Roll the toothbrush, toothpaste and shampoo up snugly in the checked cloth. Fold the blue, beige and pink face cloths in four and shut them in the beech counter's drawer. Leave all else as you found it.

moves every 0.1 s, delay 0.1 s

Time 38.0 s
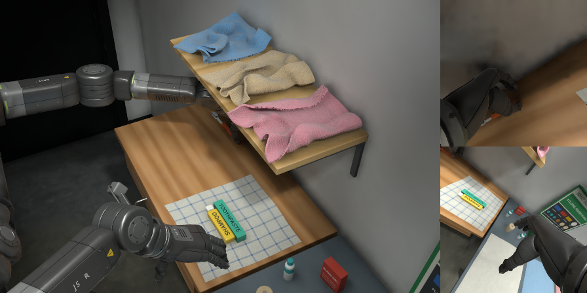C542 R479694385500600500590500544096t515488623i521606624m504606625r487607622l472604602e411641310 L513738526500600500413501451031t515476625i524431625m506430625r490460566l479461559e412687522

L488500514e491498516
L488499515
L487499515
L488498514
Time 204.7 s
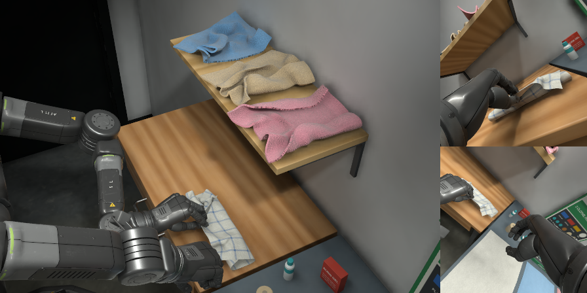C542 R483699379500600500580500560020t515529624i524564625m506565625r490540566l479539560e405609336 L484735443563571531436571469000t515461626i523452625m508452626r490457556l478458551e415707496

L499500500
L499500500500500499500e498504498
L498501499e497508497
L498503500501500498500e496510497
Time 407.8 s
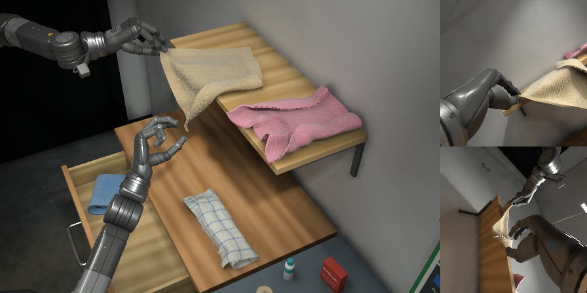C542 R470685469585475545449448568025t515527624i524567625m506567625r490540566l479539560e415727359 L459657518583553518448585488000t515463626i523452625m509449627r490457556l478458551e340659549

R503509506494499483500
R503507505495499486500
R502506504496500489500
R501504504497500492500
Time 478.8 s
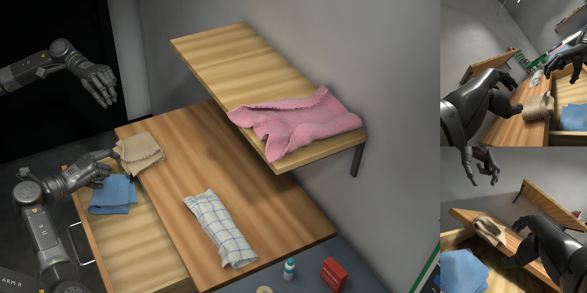C542 R418733486556569546553427543075t515502625i524592625m506592625r490540566l478539560e414731382 L414711535553570452448571547040t515481624i524426626m506426625r490460566l479461560e309716549

R497501508501502499500 L493494504496492495500
R497501508501502499500e497501512 L493494504496491495500
R497501507501502499500e498500512 L493494503497490495500
R497501507501502499500 L494493503497490496500
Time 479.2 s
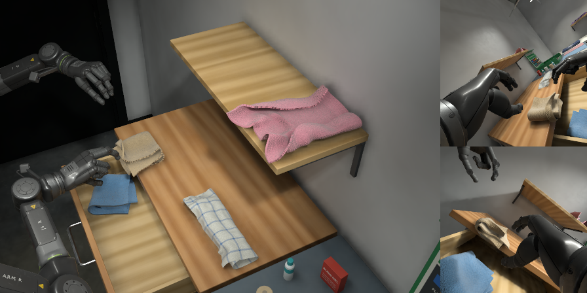C542 R417734489559567545553426541075t515502625i524592625m506592625r490540566l478539560e412732387 L411708538564563456448577536040t515481624i524426626m506426625r490460566l479461560e301718548

R498502507500502499500 L494493502498491496500
R498502507500502499500 L494493501498490496500
R499502506501502499500 L495494500498490496500
R499501505 L496493500499490497500e485502495
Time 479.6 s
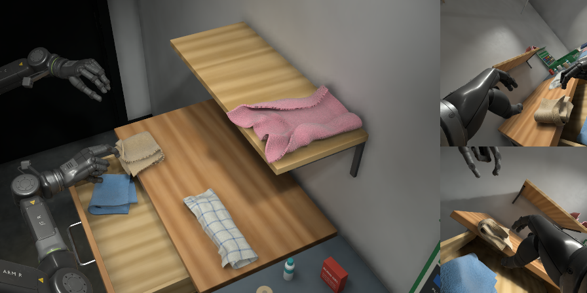C542 R416735493561566544553425539075t515502625i524592625m506592625r490540566l478539560e410733391 L409706539573558464448581526040t515481624i524426626m506426625r490460566l479461560e292719546

R501501504 L496492499499490498500e485499497
R502501504500501499500 L497492497500490499500
R502501505500502499500 L498493496500490500500
R503500506 L498492496500490500500
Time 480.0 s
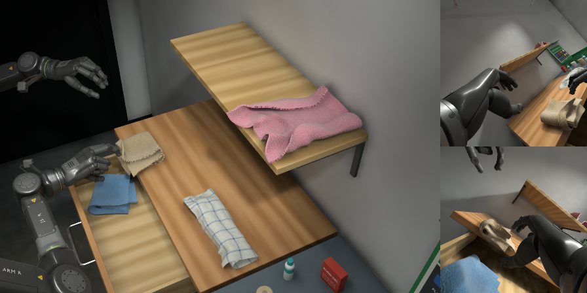C542 R417736495562565543553424538075t515502625i524592625m506592625r490540566l478539560e409733394 L408703540579556475447583517040t515481624i524426626m506426625r490460566l479461560e286718546

R504501505501501500500 L497491497500490500500
R504501505501501500500 L498490496500490500500
R505502506 L499490494500490499500
R505501506500501500500 L499490493500491499500
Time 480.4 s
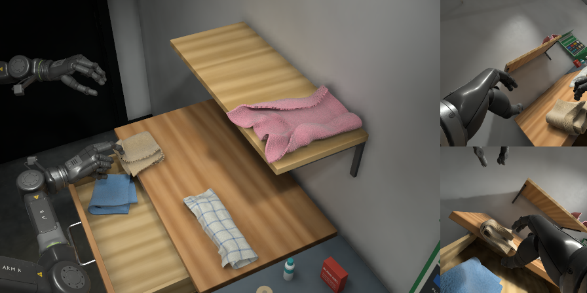C542 R419737498563565542554424536075t515502625i524592625m506592625r490540566l478539560e408734396 L407700539582556487445583508040t515481624i524426626m506426625r490460566l479461560e279705550

R506501505 L498490495500491499500
R506501505500501499500 L498490498500490500500
R507502506501501499500 L498491497500489501500
R506501506 L499492496500490501500
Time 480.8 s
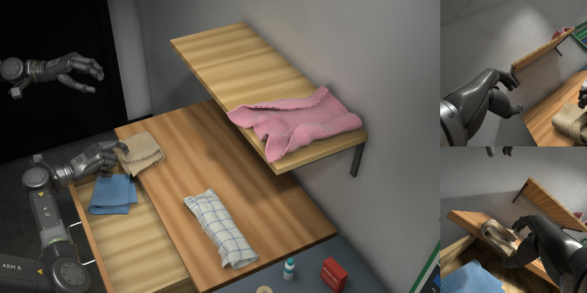C542 R422738501564564541554424535075t515502625i524592625m506592625r490540566l478539560e408733398 L407696538583555499445583500040t515481624i524426626m506426625r490460566l479461560e277685555

R506501504500501500500e502497505 L499493495500492500500
R504500502 L499495496500494500500
R503500501 L499496496500496501500
hold
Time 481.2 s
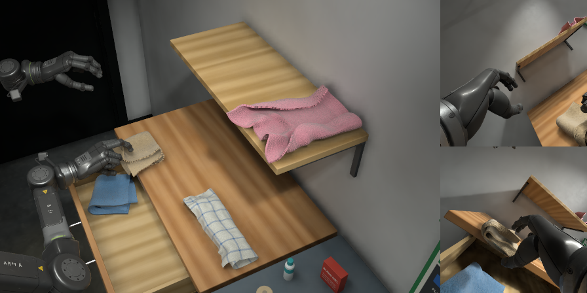C542 R424739503565564541554423535075t515502625i524592625m506592625r490540566l478539560e408732400 L406694538583556508445583494040t515481624i524426626m506426625r490460566l479461560e278684555

hold
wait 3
L501498498
hold
hold
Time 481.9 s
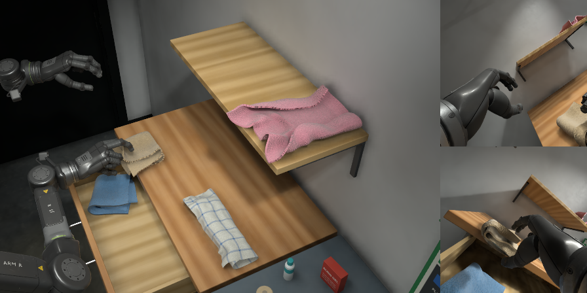C542 R424739503565564541554423535075t515502625i524592625m506592625r490540566l478539560e408732400 L406694537582556509444583494040t515481624i524426626m506426625r490460566l479461560e279684555

L500498499
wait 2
L500500498
R500499500 L501501498500499501500
R500500500 L502504498500499503500
R500501499 L503507497500500504500
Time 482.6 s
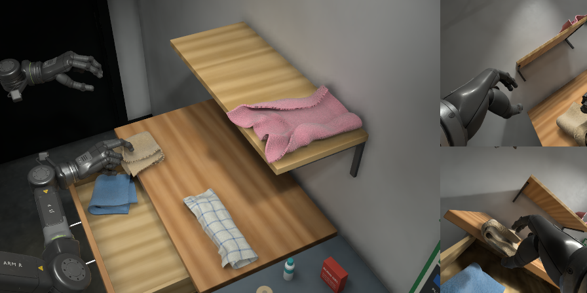C542 R424739503565564541554423535075t515502625i524592625m506592625r490540566l478539560e408732400 L407694537582557509444582493040t515481624i524426626m506426625r490460566l479461560e279684555

R501501499 L503511497500500505500
R501501499 L504513496500500506500
R501501499501500500500 L505514496500500507500
R501502499 L506515497500500507500
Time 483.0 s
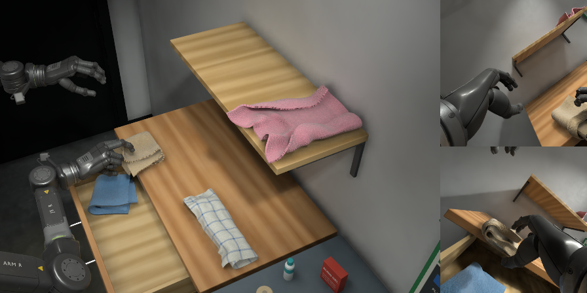C542 R425740503565564541554423535075t515502625i524592625m506592625r490540566l478539560e408733400 L408699536578562509438578493040t515481624i524426626m506426625r490460566l479461560e282686556

R501502499 L506515497499500507500
R500502499 L505514497499500507500
R500502499 L505513496500500507500
R500502499 L505513496500500507500
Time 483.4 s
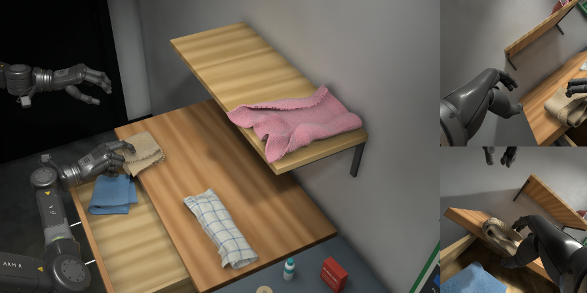C542 R425742503565564541554423534075t515502625i524592625m506592625r490540566l478539560e407733400 L411706536571570508430571492040t515481624i524426626m506426625r490460566l479461560e286688557

R501501499 L505514497499500507500
R501501499 L505513497499500507500
R501502499 L505513497499500507500
R500502499 L506512497500500507500
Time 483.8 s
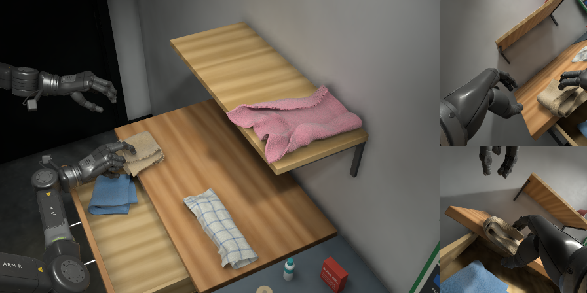C542 R425743503565564541554423534075t515502625i524592625m506592625r490540566l478539560e407733400 L413713534563577507423563491040t515481624i524426626m506426625r490460566l479461560e290690557

R500502499 L506512497500500507500
R500502500 L505512497499500507500
R500502500 L505512497499499507500
R500501499 L505512497499499507500
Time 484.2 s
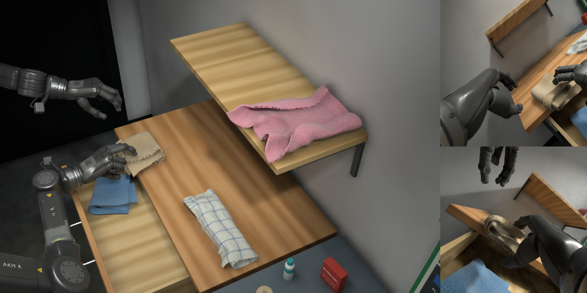C542 R426744504565564541554423534075t515502625i524592625m506592625r490540566l478539560e407734400 L415719534554584506417555491040t515481624i524426626m506426625r490460566l479461560e295691558

R500501499 L506512497499500507500
R500502499 L506511497500500507500
R500502499 L505511497500500507500
R500502499 L505510497499500507500
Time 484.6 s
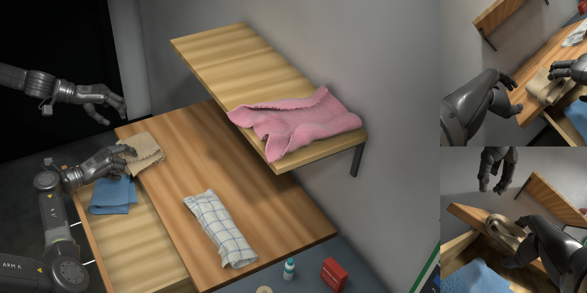C542 R426745504565564541554423534075t515502625i524592625m506592625r490540566l478539560e406734400 L417725533545589506412545490040t515481624i524426626m506426625r490460566l479461560e301692558

R500502499 L506511497499500507500
R500502499 L506511497499500507500
R499501499 L506510497500500507500e514498500
R499501499 L505509497500500507500
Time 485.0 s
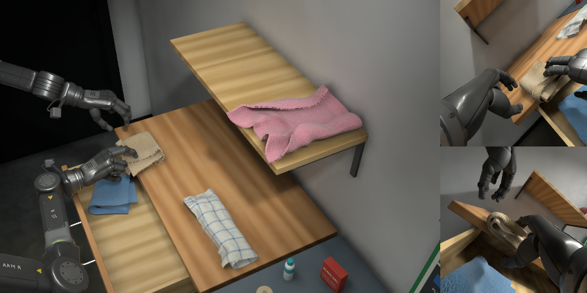C542 R426747504565564541554423534075t515502625i524592625m506592625r490540566l478539560e406734399 L419731532535593504407536489040t515481624i524426626m506426625r490460566l479461560e307693558

R500501499 L505508498499500506500
R500502499 L504507497499500505500
L503504498500500504500
L502502498
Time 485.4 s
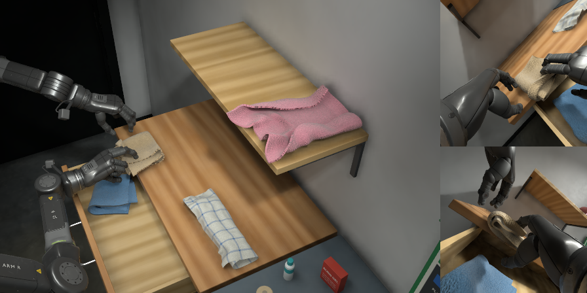C542 R426748504565564541554423534075t515502625i524592625m506592625r490540566l478539560e406735399 L421735531527596503404527489040t515481624i524426626m506426625r490460566l479461560e312693557

L501501499500500501500
hold
hold
R500500499i500499501 L499499498
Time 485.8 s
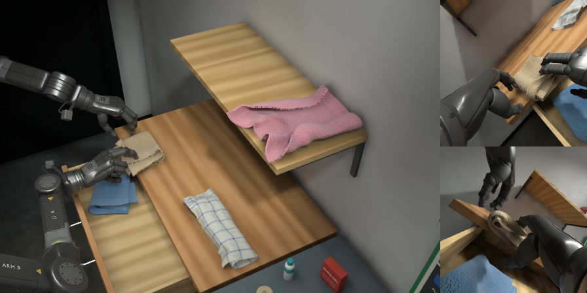C542 R426748504565564541554423534075t515502625i524592625m506592625r490540566l478539560e406735399 L422736531524597503404525489040t515481624i524426626m506426625r490460566l479461560e314693557

L498501498
R499501499 L497502497
L496503496
R500501499m500499501 L495503495
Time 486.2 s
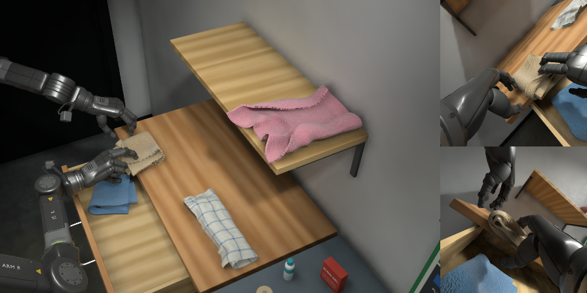C542 R426748504565564541554423534076t515502625i524592626m506592625r490540566l478539560e406735399 L421737530524597503404525489040t515481624i524426626m506426625r490460566l479461560e313693557

R500501499i500499500 L494503495500500501500
R500501499e503497501 L493501494
Re503497501 L492500493
L492499492
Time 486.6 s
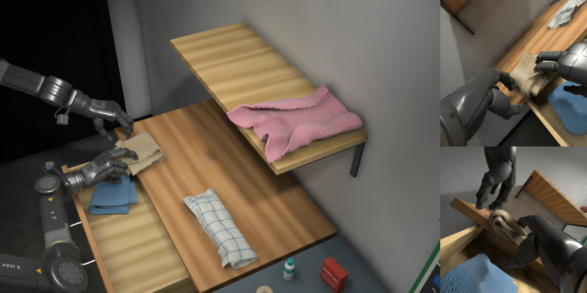C542 R426749504565564541554423534076t515502625i524593626m506593626r490540566l478539560e406735399 L419738529524597503404524489040t515481624i524426626m506426625r490460566l479461560e312694557

Ri500498500 L492499492
Rm500498500 L492499493
L492499494
Ri500497500 L492499495
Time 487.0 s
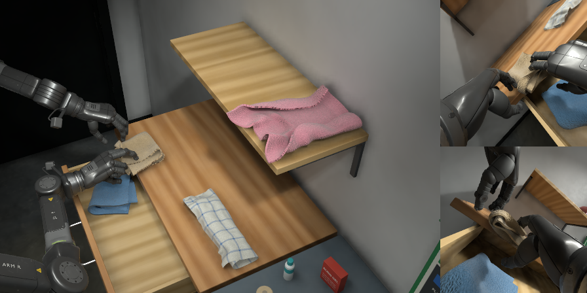C542 R426749504565564541554423534076t515502625i524593626m506593626r490540566l478539560e406734400 L415739526524597503404524489040t515481624i524426626m506426625r490460566l479461560e310694557

L491500494
Rm500498500 L491500494
Ri500497500 L491499494
Rm499498500 L491499495
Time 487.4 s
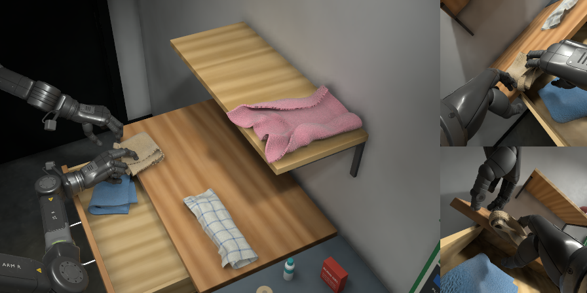C542 R426749504565564541554423534076t515502625i524592625m506592626r490540566l478539560e406734400 L411739524524597503404524489040t515481624i524426626m506426625r490460566l479461560e307694557

Rm499498499 L490499495
L490500495
Rm500498499 L490500494
L490499495
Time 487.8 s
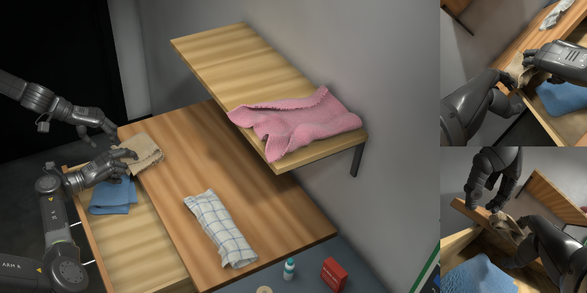C542 R426749504565564541554423534076t515502625i524592625m506592625r490540566l478539560e406734400 L407739522524597503404524489040t515481624i524426626m506426625r490460566l479461560e304694558

Rm500497500 L490499496
L492499498
L493499499500500499500
Rm500497501 L494498500500500498500
